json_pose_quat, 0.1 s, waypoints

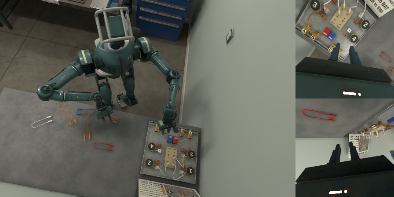R 465 -192 969, 81 10 -58, -13 99 0, 27. L 658 138 1042, 31 -3 -95, -9 -100 0, 30. Base. Camera 829 -213 2203, -34 26 -91, 37 92 12
{"right": {"position": [0.465, -0.192, 0.969], "rotation": [0.460, -0.059, 0.886, 0.028], "gripper": 0.027}, "left": {"position": [0.658, 0.138, 1.042], "rotation": [0.007, 0.986, -0.046, 0.159], "gripper": 0.030}, "base": [0.000, 0.000, 0.000]}

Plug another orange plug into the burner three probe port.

{"right": {"position": [0.466, -0.191, 0.969]}, "left": {"position": [0.657, 0.137, 1.041], "rotation": [0.007, 0.986, -0.043, 0.159]}, "base": [-0.044, -0.071, 0.034]}
